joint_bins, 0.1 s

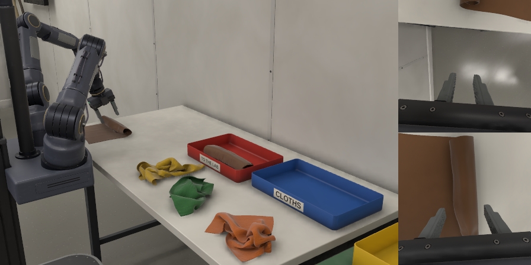R joints -53 70 11 69 -46 58 -5, 405 263 870, 34 0 -94, 94 0 34, 68. L joints 58 22 28 85 -28 61 -114, 413 526 942, 10 1 -100, -100 0 -10, 30. Torso joints 483. Base. Camera -380 -1702 1504, 51 79 -33, 84 -55 -2

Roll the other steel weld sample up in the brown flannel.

134 132 134 118 136 136 116 158 128 128 128 128 128 128 128 70 128 128 128 128
